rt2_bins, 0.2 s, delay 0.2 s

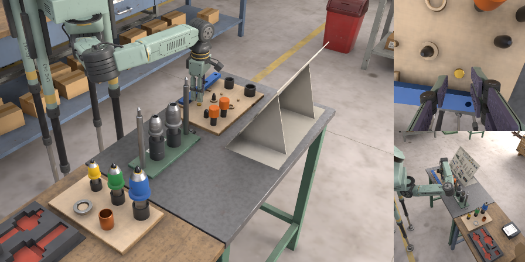R 568 264 863, 0 0 -100, 50 -87 0, 34. Base. Camera 1595 -533 1633, -64 49 -59, 60 80 2

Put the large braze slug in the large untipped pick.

0 128 128 121 128 128 128 183 128 128 128
